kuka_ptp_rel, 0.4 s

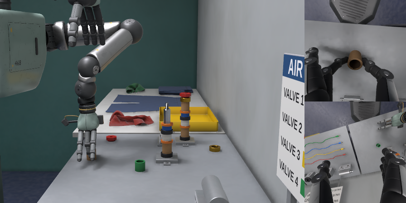R joints -21 147 52 110 -82 53 61, 433 -220 437, 0 0 -100, 0 100 0, 126, tips 0 -75 145, 23 74 147, 0 74 147, -23 74 147. L joints 97 18 -120 134 -66 -17 121, 318 90 32, 6 0 -100, -17 99 -1, 29, tips 0 24 145, 23 -92 138, 0 -23 146, -23 -94 137. Torso joints 705. Base. Camera 800 -1115 445, -20 96 -18, 98 21 0

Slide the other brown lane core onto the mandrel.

L: PTP_REL {A1 0.69, A2 0.13, A3 0.54, A4 0.62, A5 -0.35, A6 0.74, A7 0.55}
L: GRIP(14.6)
L: SET_index({index_x 0.0, index_y 7.2, index_z 3.7})
L: SET_ring({ring_x 0.0, ring_y 8.7, ring_z 5.0})
